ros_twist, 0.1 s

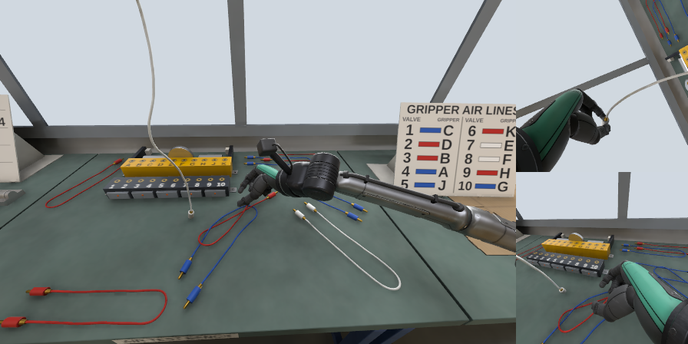R 539 19 106, 0 67 -75, 100 1 1, 17, tips 15 24 124, 15 70 125, 7 43 74, -10 41 66, -22 40 59. L 567 176 528, 71 61 -35, -65 76 -1, 2, tips 16 -35 124, 15 -60 126, 7 -44 64, -10 -43 57, -21 -42 52. Base. Camera 193 -4 426, 81 -4 -58, -4 -100 1

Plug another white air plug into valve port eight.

right_twist: {linear: {x: 0.000, y: 0.000, z: 0.000}, angular: {x: 0.00, y: 0.00, z: 0.00}}
right_gripper: {position: 0.017}
right_thumb: {thumb_x: 0.000, thumb_y: 0.000, thumb_z: 0.000}
right_index: {index_x: 0.000, index_y: 0.000, index_z: 0.000}
right_middle: {middle_x: 0.000, middle_y: 0.000, middle_z: 0.000}
right_ring: {ring_x: 0.000, ring_y: 0.000, ring_z: 0.000}
right_little: {little_x: 0.000, little_y: 0.000, little_z: 0.000}
left_twist: {linear: {x: 0.000, y: 0.000, z: 0.000}, angular: {x: 0.00, y: 0.00, z: 0.00}}
left_gripper: {position: 0.000}
left_thumb: {thumb_x: 0.000, thumb_y: 0.000, thumb_z: 0.000}
left_index: {index_x: 0.000, index_y: 0.000, index_z: 0.000}
left_middle: {middle_x: 0.000, middle_y: 0.000, middle_z: 0.000}
left_ring: {ring_x: 0.000, ring_y: 0.000, ring_z: 0.000}
left_little: {little_x: 0.000, little_y: 0.000, little_z: 0.000}
cmd_vel: {linear: {x: 0.000, y: 0.000}, angular: {z: 0.00}}
